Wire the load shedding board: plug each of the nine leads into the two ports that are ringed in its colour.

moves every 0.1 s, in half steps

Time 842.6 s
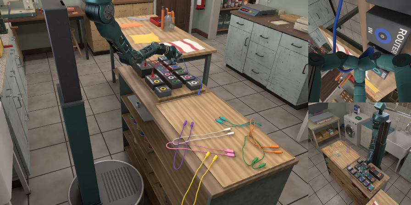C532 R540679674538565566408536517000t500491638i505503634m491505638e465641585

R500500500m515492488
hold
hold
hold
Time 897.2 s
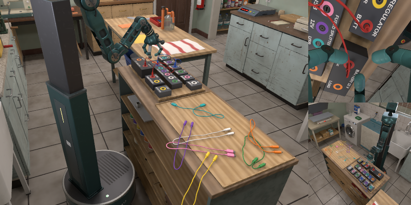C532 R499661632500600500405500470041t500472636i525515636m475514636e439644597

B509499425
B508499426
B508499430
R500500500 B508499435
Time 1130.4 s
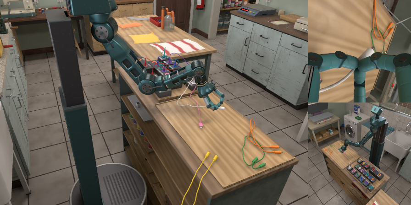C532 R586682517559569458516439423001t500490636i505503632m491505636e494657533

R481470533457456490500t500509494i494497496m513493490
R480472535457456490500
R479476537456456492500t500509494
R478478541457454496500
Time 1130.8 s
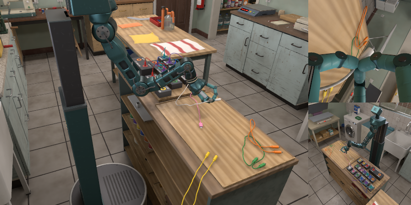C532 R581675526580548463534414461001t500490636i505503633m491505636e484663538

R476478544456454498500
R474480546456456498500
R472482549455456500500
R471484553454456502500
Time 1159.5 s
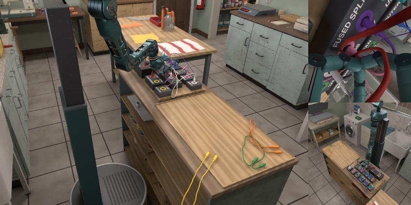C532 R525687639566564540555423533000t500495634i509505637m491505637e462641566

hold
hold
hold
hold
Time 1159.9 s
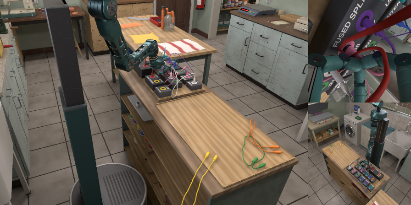C532 R525687639566564540555423533000t500495634i509505637m491505637e462641566

hold
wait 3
Rt500512490i477487477m523487477
R499502497t500502496i487493487m513493487
Rt500490502i502501496m498501496
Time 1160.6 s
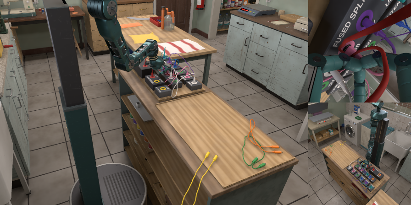C532 R525687639566564540555423533000t500495634i509505637m491505637e462641566

R501498498t500484504i509505499m491505499
R501494498t500486504i510506500m490506500
R499490497i509505501
R497486497i504502501m496502501
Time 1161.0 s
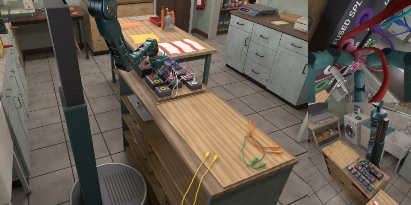C532 R525685639566564540555423533025t500480637i518511636m482510636e462641566

R494480498i501500500
R491470495i499499500m501500500
R485458490
R477444487
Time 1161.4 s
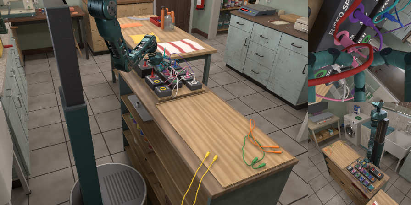C532 R522678637566564540555423533025t500480637i518510636m482510636e461642565

R474438484
R483458489
hold
hold
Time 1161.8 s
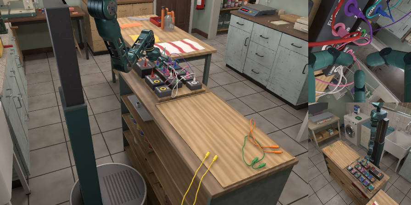C532 R519670635566564540555423533024t500480637i518510636m482510636e459642565

hold
hold
R510524506
R519550512
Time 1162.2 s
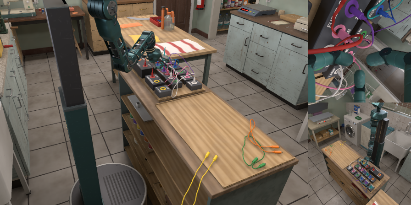C532 R520674636566564540555423533024t500480637i518510636m482510636e460642565

R525560514
R523556513
R515544510
R507530505
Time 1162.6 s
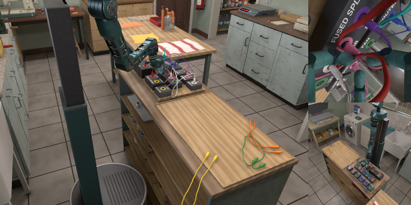C532 R525685639566564540555423533024t500480637i518510636m482510636e461642566

R502516501
R501510498
hold
R500502500
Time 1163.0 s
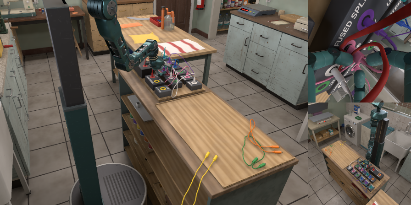C532 R525687639566564540555423533024t500480637i518510636m482510636e462641566

Rt500500499
Rt500505499i496498500m504498500
hold
Ri496498500m504498500
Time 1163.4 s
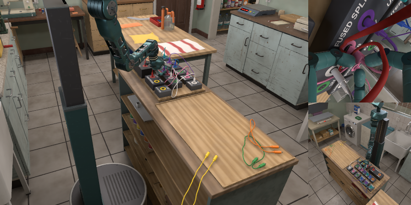C532 R525687639565564540555423533017t500484636i515509636m485509636e462641566

Rt500504500i496498500m504498500
Ri496498500m504498500
Rt500503500i496498500m504498500
Rt500504500i501500500m504498500
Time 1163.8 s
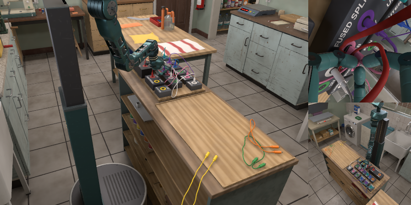C532 R525687639566564540555423533009t500487636i512507637m489506636e462641566

Rt500504500m504498500
Rt500504500m504498500
Rt500504500m501500500
Rt500504501
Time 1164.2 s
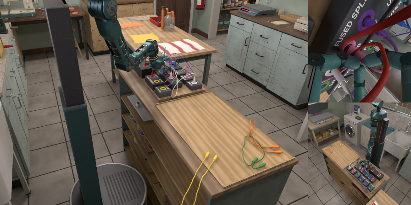C532 R525687639566564540555423533006t500492636i514508637m492505637e462641566

Rt500502498i495497496m505497496
Rt500508493i486492489m513492489
Rt500506494i487492490m512493490
R500504500m512493491
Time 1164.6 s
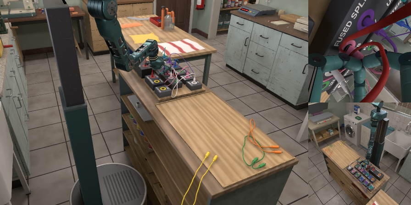C532 R525687639566564540555423533003t500495634i512507636m492504635e462641566

R500506500t500506496i487493491m513493491
R500512500t500506495i487492490m513492490
R500518500t500507495m514492490
R499524497t500507494i486492489m515491489
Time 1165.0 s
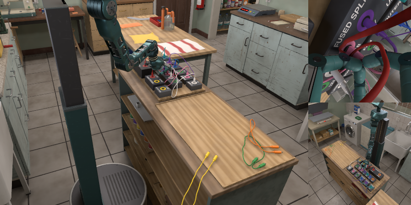C532 R525687639566563540555423532002t500495634i512507636m492505635e462641566

R501528498t500508494i485491488
R501530498m516491488
R501534498t500508494i484491487m517490488
Rt500508494i484490486m517490488
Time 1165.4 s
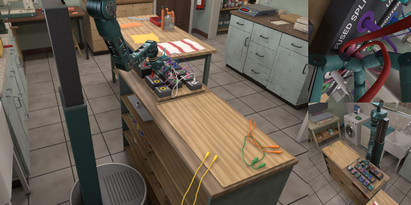C532 R525687639567563541554422532002t500496633i512507636m492505634e462641566

R500534496t500509493m518490487
Ri482490485m519489486
Rt500510493i482490484
R498522499i481489483m520489485
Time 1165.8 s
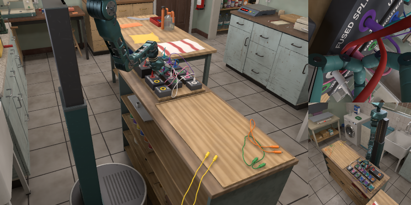C532 R525688639566563541554422531002t500496633i512507636m492505634e462641566

R497508501t500510492
R497502501i480489482m521488484
Rt500511490i480488480m521488482
Rt500512490i479488480m522487482
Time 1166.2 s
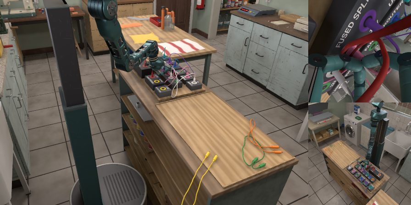C532 R525688639566564540555423533002t500496634i512507637m492505635e461642566

Ri478488479m523487481
R499502502t500513489i478487478m523487480
R499502502t500510490i480488480m521488482
Rt500500496i489494489m510494492
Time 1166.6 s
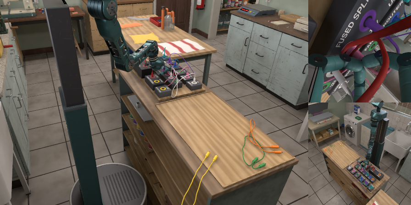C532 R525688639566564540555423533001t500496634i512507637m492505635e462642566

R499500502t500488502i501501497m496502499
R499498502t500483503i506503499m491505501
R499494502t500486504i507504500m489506502
R498494499t500490502
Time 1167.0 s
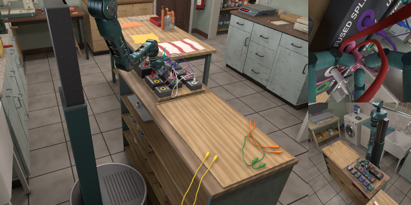C532 R525687639566564540555423533021t500481637i517510636m484509636e462641566

R498490499t500494500i503501500m496502501
R496486499t500498500
R493476495t500501500i499500500m501500500
R488464491t500502500
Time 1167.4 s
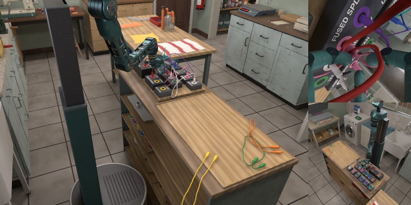C532 R523682638566564540555423533025t500478637i518510636m482510636e461642566

R481450488
R474438484
R478446485
R490474494
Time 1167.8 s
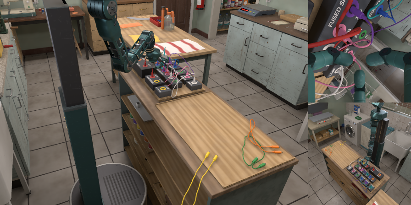C532 R519671635566564540555423533024t500479637i518510636m482510636e459643564

hold
hold
hold
hold
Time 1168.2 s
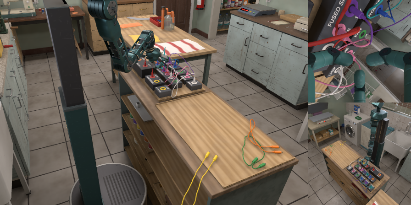C532 R519671635566564540555423533024t500479637i518510637m482510636e459643564

R498472499508500495500
R497446497517502489500
R495438492518502488500
R495438485518502488500
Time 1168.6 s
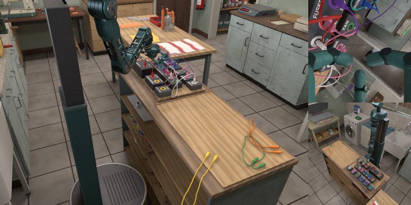C532 R518660634570554546549416524024t500479637i517510636m482510636e458644562

R499442476518506488500
R500448466515508489500
R501452458513510488500
R502458456513510490500
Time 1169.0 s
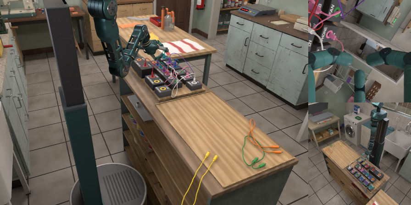C532 R518648627577543547543410511024t500479637i517510636m482510636e454646556

R500476472507506494500
R501492492
hold
hold
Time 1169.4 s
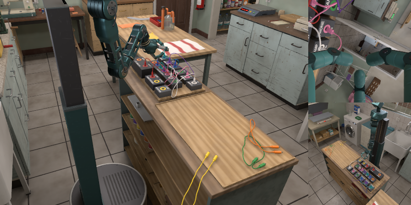C532 R519646624579541546542410509024t500479637i517510637m482510636e453646554

hold
hold
B497500500
B487500500
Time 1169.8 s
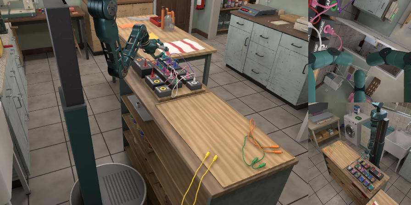C532 R518646624579541546542410509024t500479637i517510637m482510636e453646554

B473500500
B460500499
B450500499
B443500499
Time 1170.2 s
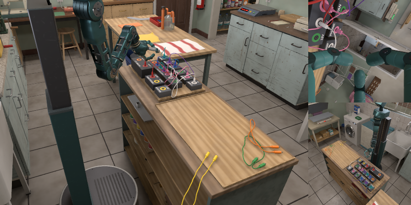C532 R501646617579541546542410509024t500479637i517510637m482510636e439646547

B439500499
B440500499
B444500499
R502502501 B453500499
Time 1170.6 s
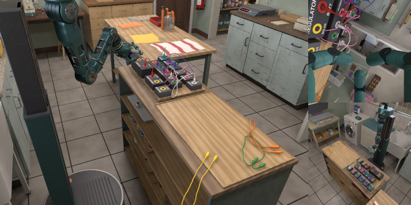C532 R477646606579541546542409508024t500479637i517510637m482510636e415646537

B463500499
B476500500
B489500500
B499500496
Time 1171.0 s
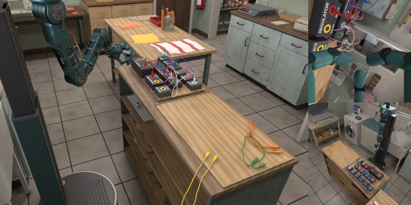C532 R468646602579540546541409508024t500479637i518510637m482510636e404646532

B502500488
B502500477
B501500467
R496496494 B502500458
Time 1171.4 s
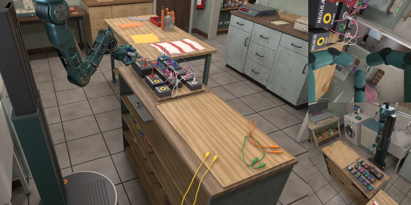C532 R478646595582541539542410505024t500479637i518510637m482510636e406646531

B502500449
R502500499 B502500442
R506502501500502500500 B503500435
R504502501 B504500430
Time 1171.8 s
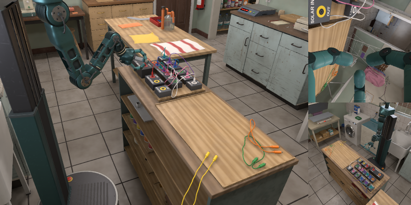C532 R493646575589541523542409497024t500479637i517510637m482510636e411646526

B504500426
B503500423
B503500421
B504500420
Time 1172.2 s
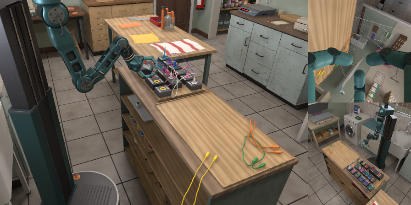C532 R507646546591541501540409487024t500479637i517510637m482510636e415646518

B504500421
B504500423
B503500426
B503500431
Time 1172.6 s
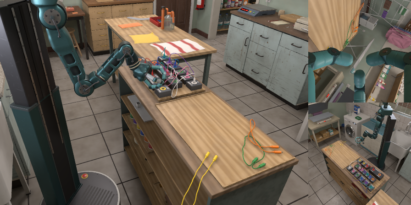C532 R514646516589541480536409478024t500479637i517510637m482510636e418646509

B503500436
B503500443
B503500451
B502500459
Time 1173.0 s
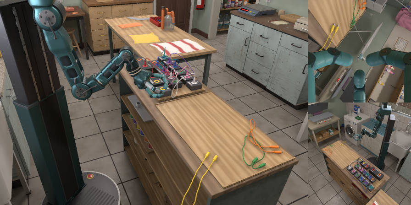C532 R514646493585541466532409472024t500479637i517510636m482510636e418646502

R501500502 B501500468
B501500478
B501500488
R499500503500498500500 B503500497
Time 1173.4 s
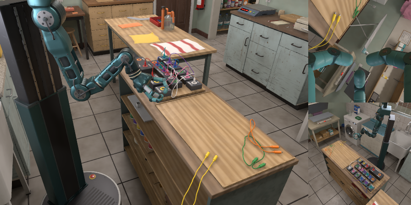C532 R513646485583541461530409471024t500479637i517510637m482510636e418646499

B511500501
R503500501500500500500 B524500501
B538500500
B549500499
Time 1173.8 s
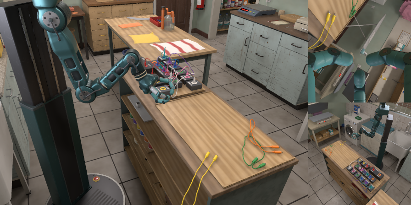C532 R523645480583540461530409471024t500479637i517510637m482510636e427646494

B556500499
B560500499
B562500499
B559500499
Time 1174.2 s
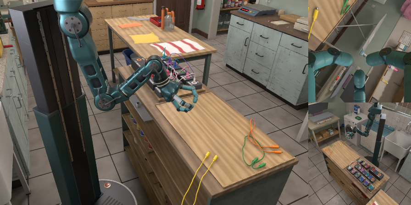C532 R547646465583541461531409471024t500479637i517510637m482510636e449646480

B554500499
B546500499
B535500499
B522500500
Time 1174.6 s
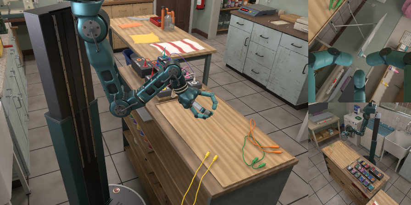C532 R563647455583541461531410470024t500479637i517510637m482510636e466646469

hold
B502500505
B501500514
B502500525
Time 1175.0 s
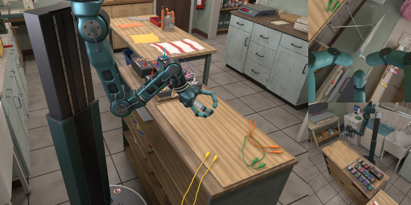C532 R563646458584540463531409472024t500479637i517510637m482510636e468646469

B504500535
R506504499 B506500544
B507500552
R499500503 B507500558
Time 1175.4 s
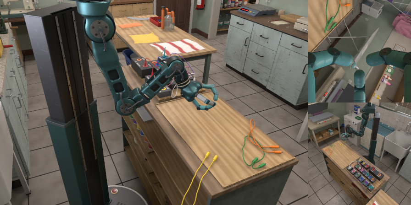C532 R568646475588541475535409476024t500479637i517510637m482510636e471646472

B507500564
B508500570
B509501575
B509501578
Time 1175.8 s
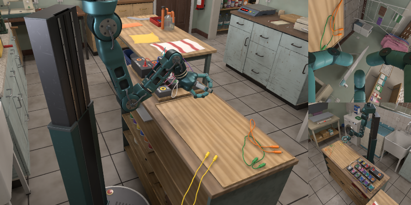C532 R568646503591540495539409484024t500479637i517510637m482510636e474646479

B510501579
R500500502 B510501580
B509501579
B509501578
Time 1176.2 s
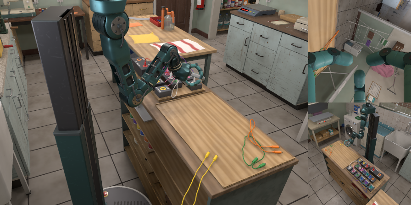C532 R562646534590541517542409494024t500479637i517510637m482510636e477646488

B509501575
B509501571
B508501565
B507501558
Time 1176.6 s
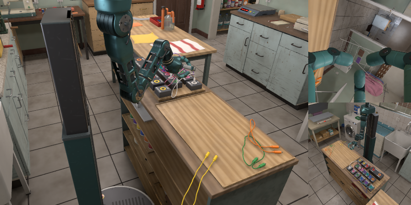C532 R550646558584541535542409503024t500479637i517510637m482510636e477646495

B506500552
R499498498 B505500543
B504500534
R501500498 B503500526
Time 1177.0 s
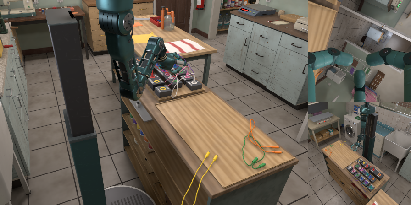C532 R541646571579540546542409508024t500479637i518510637m482510636e476646500

B502500516
R503500497 B501500507
R501500498
hold
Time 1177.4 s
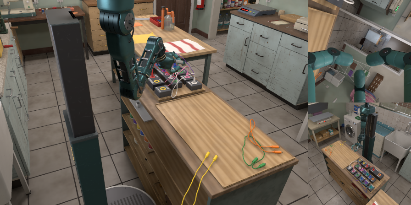C532 R540646573578541547541409509024t500479637i517510637m482510636e476646501

hold
hold
hold
R513476495503500493500t500498500i502501500m498501500
R530454484506502485500
